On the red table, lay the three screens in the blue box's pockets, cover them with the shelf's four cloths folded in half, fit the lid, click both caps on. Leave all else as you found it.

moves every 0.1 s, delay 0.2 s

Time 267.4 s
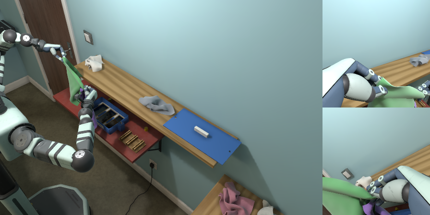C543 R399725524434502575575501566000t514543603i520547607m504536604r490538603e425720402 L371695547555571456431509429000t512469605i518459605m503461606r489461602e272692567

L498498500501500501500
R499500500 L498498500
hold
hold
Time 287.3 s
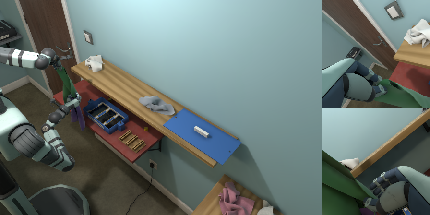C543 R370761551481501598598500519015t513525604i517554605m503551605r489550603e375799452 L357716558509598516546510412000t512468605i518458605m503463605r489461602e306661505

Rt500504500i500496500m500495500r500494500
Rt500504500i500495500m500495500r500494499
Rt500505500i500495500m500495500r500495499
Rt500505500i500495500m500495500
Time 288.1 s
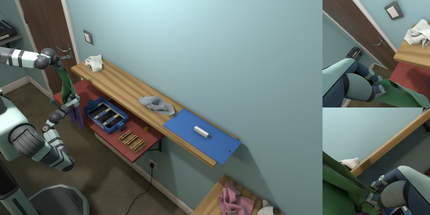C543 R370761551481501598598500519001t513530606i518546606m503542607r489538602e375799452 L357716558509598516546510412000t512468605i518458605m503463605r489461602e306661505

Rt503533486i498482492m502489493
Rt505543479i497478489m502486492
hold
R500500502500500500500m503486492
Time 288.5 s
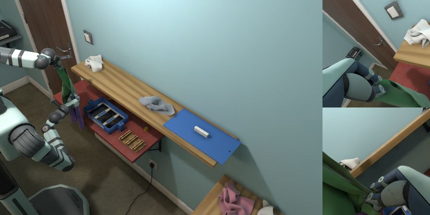C543 R370761551480501598598500520000t512531606i518542605m502541607r489538602e375799452 L357716558509598516546510412000t512468605i518458605m503463605r489461602e306661505

Rt506540479
hold
hold
hold
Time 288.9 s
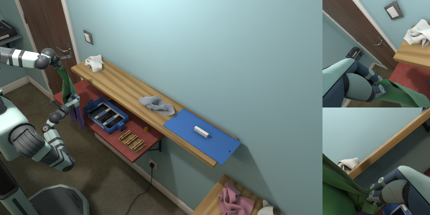C543 R370761551481501598598500519000t512533606i518542605m502543608r489538602e375799452 L358717558509598516546510412000t512468605i518458605m503463605r489461602e306661505

hold
hold
hold
hold
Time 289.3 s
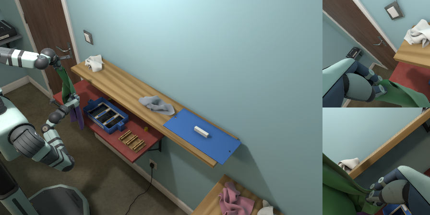C543 R370761551481500598598500519000t512533606i518542605m502542608r489538602e375799452 L357716558509598516546510412000t512468605i518458605m503463605r489461602e306661505

hold
hold
R499499499
hold
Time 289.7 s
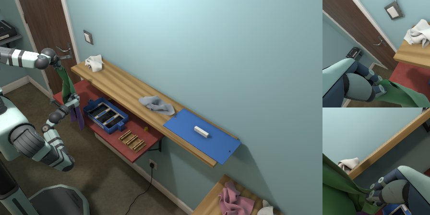C543 R370761551481501598598500519000t512533606i518541605m502542608r489538602e375799452 L357716558509598516546510412000t512468605i518458605m503463605r489461602e306661505

hold
hold
hold
hold
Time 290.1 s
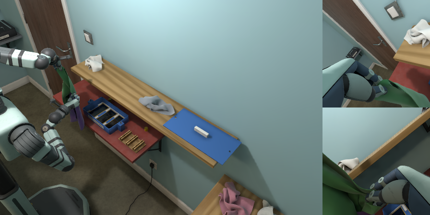C543 R370761551481501598598500519000t512533606i518541605m502542608r489538602e375799452 L357716558509598516546510412000t512468605i518458605m503463605r489461602e306661505

hold
hold
R499499498 L499500499500501500500
R501498497499499499500 L499500499500503500500
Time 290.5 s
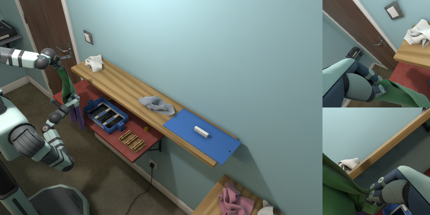C543 R370761551481501598598500519000t512533606i518541605m502542608r489538602e375799452 L357716558509598516546510412000t512468605i518458605m503463605r489461602e306661505

R502498496497497499500 L499500499500505500500
R503497496497497499500 L499500499500505500500
R504497496497497499500 L499501499500505499500e493498510
R503497495497497499500 L500501499500506499500
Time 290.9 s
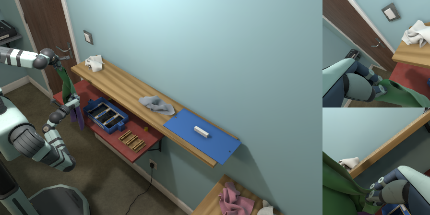C543 R371760550478503598598500522000t512533606i518541605m502542608r489538602e376798451 L358717558509598515541510409000t512468605i518458605m503462605r489461602e304660505

R503497495497497499500 L499501499500506500500
R503497495498497499500 L499500498500506500500e494499508
R503496495498497499500 L499500498500506500500
R503496496497497499500 L499501499500506500500
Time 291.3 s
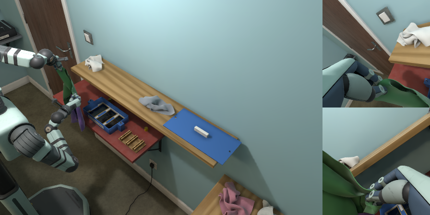C543 R373760548474508596597499526000t512533606i518541605m502542607r489538602e381797450 L358717558511598514533510406000t512468605i518458605m503462605r489461602e301659508

R503497496497497499500 L499501499500506500500
R502498496497497499500 L499501499500505500500e494499509
R502497495497497499500 L499501499500505500500
R503497495497497499500 L500501499500506499500
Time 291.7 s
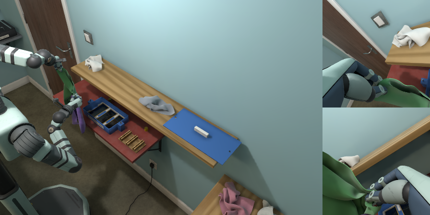C543 R374759547470512595595499530000t512532606i518541605m502542607r489538602e386796448 L358718558512598513524510403000t512468605i518458605m503462605r489461602e297658511

R503497495497497499500 L500501499500506499500
R503496495497497499500e513494494 L499500499500506500500
R502496496498497499500e515493492 L499500498500506500500
R501496496498497499500 L499501498500506500500e495500509
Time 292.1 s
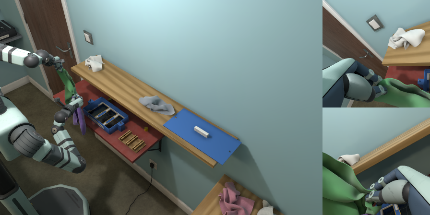C543 R376758545466517592594499535000t512532606i518541605m502542607r489538602e393793446 L358719558513598512516510402000t512468605i518458605m503462605r489461602e294658514

R502496495497497499500 L499501499500506500500
R503498495497497499500 L499501500500506500500
R503498496497498499500 L500502499500508500500
R501498496497498499500 L500502498500509499500
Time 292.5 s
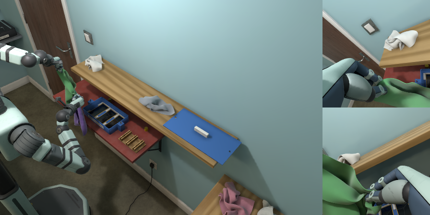C543 R377756543462521590592500539000t512532606i518541605m502542607r489538602e400789442 L358719557514598511507510401000t512468605i518458605m503462605r489461602e291658517

R499499497
L498500499500502500500
hold
hold
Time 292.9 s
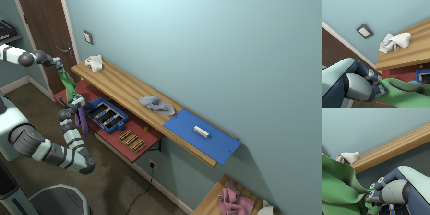C543 R379756542461524589591500541000t512532606i518541605m502542607r489538602e408783438 L359720557516598509498510401000t512468605i518458605m503462605r489461602e288658520

hold
hold
hold
hold
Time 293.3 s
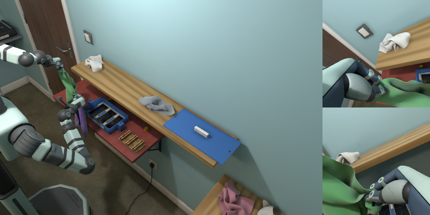C543 R379756542461524589591500541000t512532606i518541605m502542607r489538602e408783438 L359720557515598509497510401000t512468605i518458605m503462605r489461602e288658520

hold
hold
hold
hold
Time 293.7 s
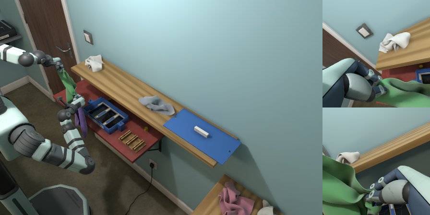C543 R379756542461524589591500541000t512532606i518541605m502542607r489538602e408783438 L359720557515598509497510401000t512468605i518458605m503462605r489461602e288658520

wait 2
R499500499
R500500498
R501501497
R502501496
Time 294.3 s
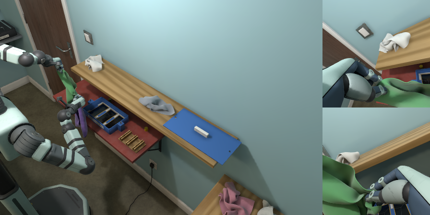C543 R379756542461524589591500541000t512532606i518541605m502542607r489538602e408783438 L359720557515598509497510401000t512468605i518458605m503462605r489461602e288658520

R502501496
R502501496
R502501496
R503502495
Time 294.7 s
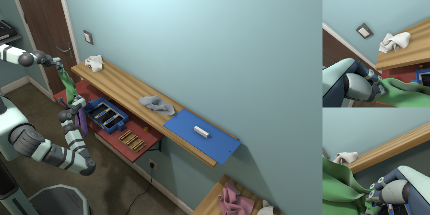C543 R380757541461524589591500541000t512532606i518541605m502542607r489538602e410782436 L359720557515598509497510401000t512468605i518458605m503462605r489461602e288658520

R503502495
R502502496
R502501496
R503502496
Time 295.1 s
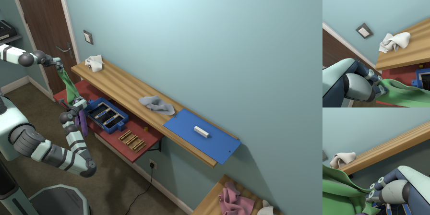C543 R382757539461524589591500541000t512532606i518541605m502542607r489538602e412780432 L359720557515598509497510401000t512468605i518458605m503462605r489461602e288658520

R503502496
R503502496 L498498500
R503503496
R502503497
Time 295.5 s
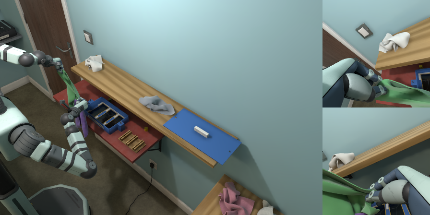C543 R383758538460524589591500541000t512532606i518541605m502542607r489538602e413778430 L359721557515598509497510401000t512468605i518458605m503462605r489461602e288658520

hold
hold
hold
hold
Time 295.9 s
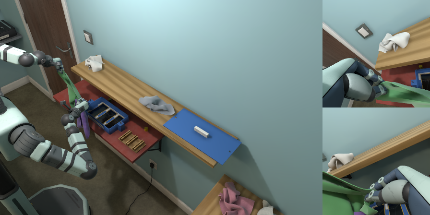C543 R384758537460524589591500541000t512532606i518541605m502541607r489538602e414777428 L359721557515598509497510401000t512468605i518458605m503462605r489461602e288658520

hold
hold
hold
hold
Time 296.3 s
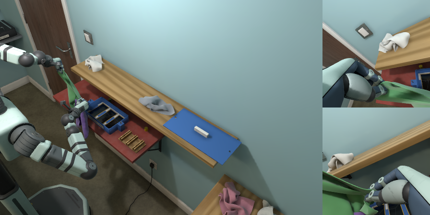C543 R384758537460524589591500541000t512532606i518541605m502541607r489538602e414777428 L359721557515598509497510401000t512468605i518458605m503462605r489461602e288658520

hold
hold
hold
hold
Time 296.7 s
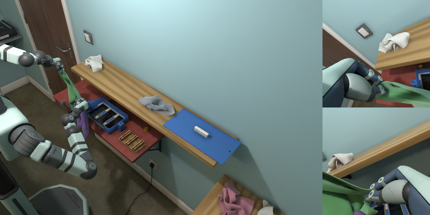C543 R384758537460524589591500541000t512532606i518541605m502541607r489538602e414777428 L359721557515598509497510401000t512468605i518458605m503462605r489461602e288658520

hold
hold
hold
hold
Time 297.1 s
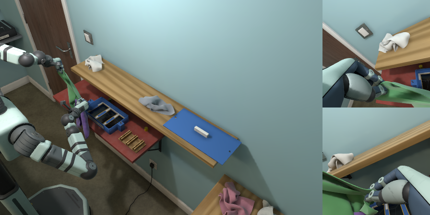C543 R384758537460524589591500541000t512532606i518541605m502541607r489538602e414777428 L359721557515598509497510401000t512468605i518458605m503462605r489461602e288658520

hold
hold
hold
hold
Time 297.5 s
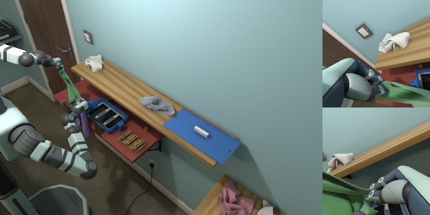C543 R384758537460524589591500541000t512532606i518541605m502541607r489538602e414777428 L359721557515598509497510401000t512468605i518458605m503462605r489461602e288658520

hold
hold
hold
hold
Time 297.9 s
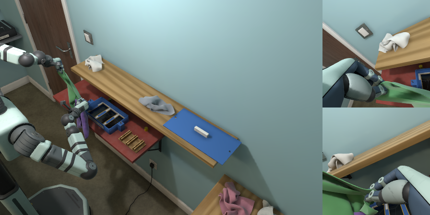C543 R384758537460524589591500541000t512532606i518541605m502541607r489538602e414777428 L359721557515598509497510401000t512468605i518458605m503462605r489461602e288658520

L498497500500499500500
R498502500500501500500 L498497501500498500500
R495501503502502500500 L497496501500495500500
R492501505504504500500 L497495500500492500500
R490501506505505501500 L497495501500491500500
R490502507504506502500 L497496501500490500500
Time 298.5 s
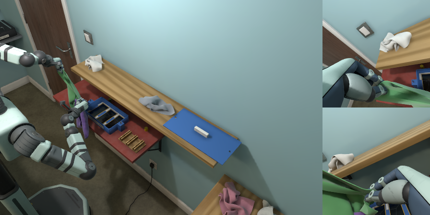C543 R383758538461522589592499540000t512532606i518541605m502541607r489538602e411781429 L359720557515598510501510400000t512468605i518458605m503462605r489461602e289658519

R490503507504506502500 L497496501500489500500
R490502507505506501500e458521517 L498496500500488500500
R490501507505506501500 L498497500500489501500e516502487
R489501507505506502500 L499497500500489501500
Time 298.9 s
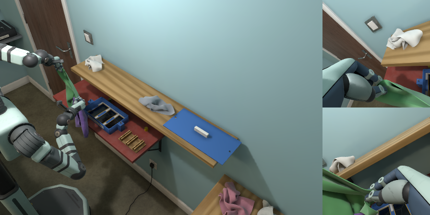C543 R379759541467515593594499533000t512532606i518541605m502541607r489538602e392795438 L358719557514598512516510402000t512468605i518458605m503462605r489461602e294658515

R488501507506505502500 L498496500501489500500e515503486
R489500506505505501500 L498496500500489500500e514503486
R490500506504505501500 L499496500500490500500e514504487
R491500505504504502500 L499497500500491500500e513504489
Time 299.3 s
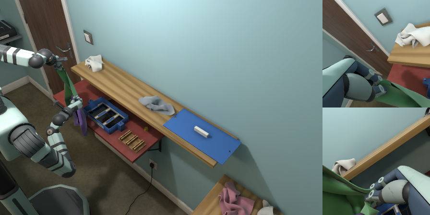C543 R375759544475507597597499525000t512532606i518541605m502541607r489538602e378800444 L358717558511598514533510406000t512468605i518458605m503462605r489461602e300659510

R494500503503503501500 L498498500500494500500
R497499501 L499499499500497500500
hold
hold
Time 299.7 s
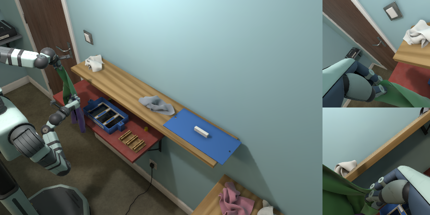C543 R372760546481501598598500519000t512532606i518541605m502541607r489538602e370801447 L357716558509598515545510411000t512468605i518458605m503462605r489461602e305660505

hold
hold
hold
hold
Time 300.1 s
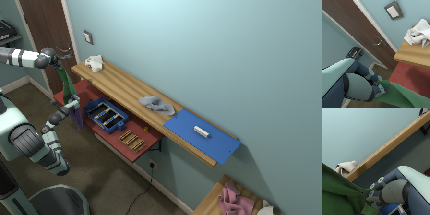C543 R372760547481501598598500519000t512532606i518541605m502541607r489538602e370801447 L357716558509598515546510412000t512468605i518458605m503462605r489461602e306661505

hold
R500499499
R502499500t504532484i498486492m502492494r500503501
R502500500t501511495i499501499m501504498r500510501
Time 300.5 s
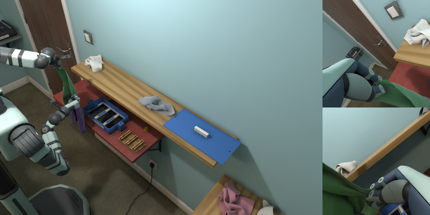C543 R372760547481501598598500519000t512532606i518541605m502541607r489538602e370801447 L357716558509598515545510411000t512468605i518458605m503462605r489461602e306661505

R502500500t500492499i500513501m500513499r500515501
R502499500t499487499i499515500m499512500r500514500
R502499499t500484499i500515499m499514499r501508499
R502500499t500491499i500507499m500507499r500507499
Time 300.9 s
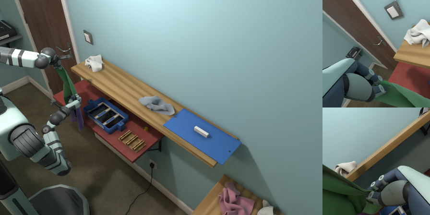C543 R373760547481501598598500519000t513534605i518546606m504546606r489547603e371801447 L357716558509598515545510411000t512468605i518458605m503462605r489461602e306661505

R501500500t500498499i500502500r500504500
R500499500t500501500
Rm500499500
R499499499i500499500
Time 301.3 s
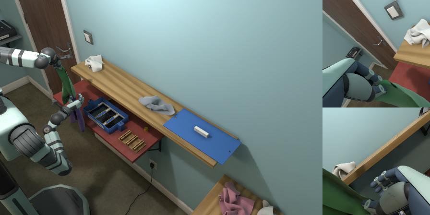C543 R375760547481501598598500519026t513520604i518559605m503558605r489557602e372801447 L357716558509598515545510411000t512468605i518458605m503462605r489461602e306661505

hold
hold
hold
hold
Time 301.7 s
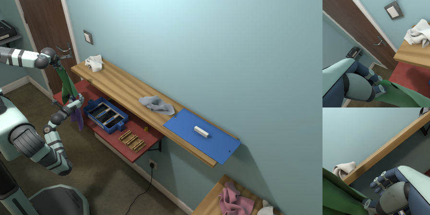C543 R375759547481501598598500519024t513521604i517558605m503557605r489558602e372801447 L357716558509598515545510411000t512468605i518458605m503462605r489461602e306661505

hold
hold
hold
hold
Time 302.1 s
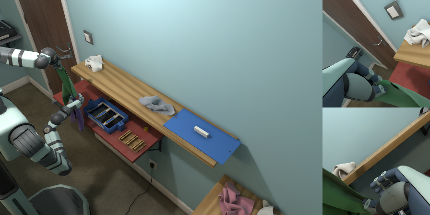C543 R375760547481501598598500519024t513521604i517558605m503557605r489558602e372801447 L357716558509598515545510411000t512468605i518458605m503462605r489461602e306661505

hold
hold
hold
hold
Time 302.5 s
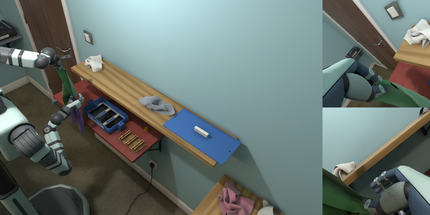C543 R375760547481501598598500519024t513521604i517558605m503557605r489558602e372801447 L357716558509598515545510411000t512468605i518458605m503462605r489461602e306661505

hold
hold
R498499501
R497499502
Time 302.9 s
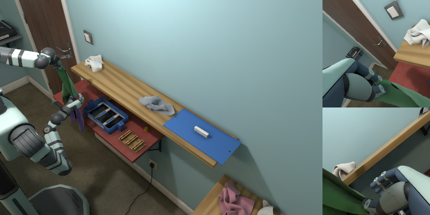C543 R375760547481501598598500519024t513521604i517558605m503557605r489558602e372801447 L357716558509598515545510411000t512468605i518458605m503462605r489461602e306661505

R497500503
R497500503
hold
hold
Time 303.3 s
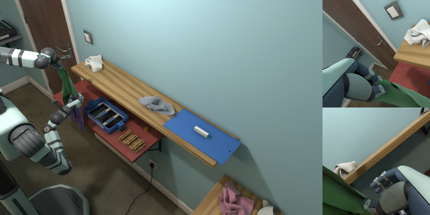C543 R374760548481501598598500519024t513521604i517558605m503557605r489558602e372801448 L357716558509598515545510411000t512468605i518458605m503462605r489461602e306661505

R499499499
hold
hold
R498499499t500502500i500497500m500498500r500497500
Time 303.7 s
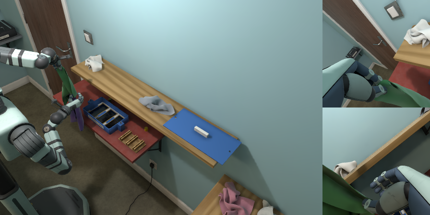C543 R374760549481501598598500519024t513521604i517558605m503557605r489558602e372800448 L357716558509598515545510411000t512468605i518458605m503462605r489461602e306661505

R497499499t500504500i500495500m500496500r500495500
R497500499t500504500m500496500r500495500
R497500499t500504500i500495500m500496500r500495500
R497499499t500504500i500495500m500496500r500495500
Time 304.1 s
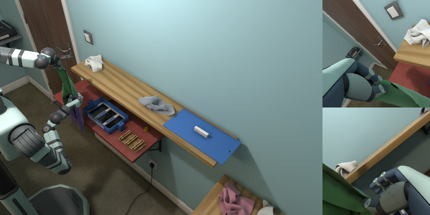C543 R373759548481501598598500519018t513524604i517554605m503555605r489554602e371801448 L357716558509598515545510411000t512468605i518458605m503462605r489461602e306661505

R497499499i500495500m500496500r500494500
R497499499t500504500i500495500m500496500r500494500
R497499499t500504500i500495500m500496500r500494500
Rt500504500i500495500m500496500r500494500
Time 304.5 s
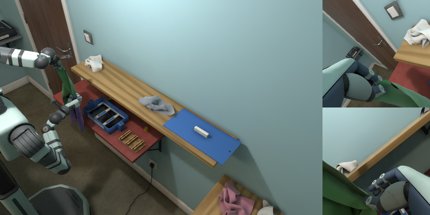C543 R372759548481501598598500519009t513528604i517549605m503550605r489548602e370801448 L357716558509598515545510411000t512468605i518458605m503462605r489461602e306661505

Rt500504500i500494499m500495500r500494500
Rt500504500i500494499m500495500r500495500
Rt500505500m500495500
Rt500506500i500495498m500495500
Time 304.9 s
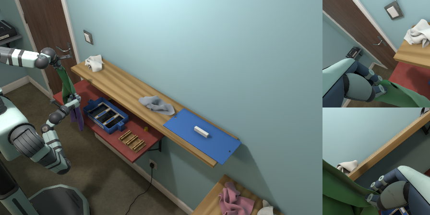C543 R372759548481501598598500519000t513531605i518544606m503545605r489541603e370801449 L357716558509598515545510411000t512468605i518458605m503462605r489461602e306661505

Rt500508499m500495500
Rt501510497i499494498m500498499
Rt502523490i498486494m501494496
Rt504533482i497479490m502490494
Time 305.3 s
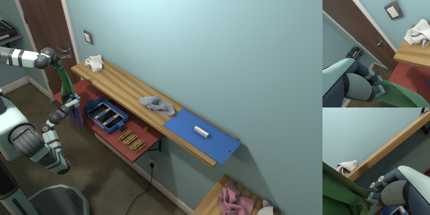C543 R372759548481501598598500519000t512532606i518543605m503541606r489539603e370801449 L357716558509598515545510411000t512468605i518458605m503462605r489461602e306661505

Rt505536479i497478488m502489493
Rm502490494
hold
Rt505534481
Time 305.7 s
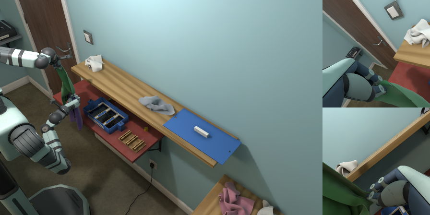C543 R372759548481501598598500519000t512535605i518541605m502539605r489539603e370801449 L357716558509598515545510411000t512468605i518458605m503462605r489461602e306661505

hold
hold
hold
hold
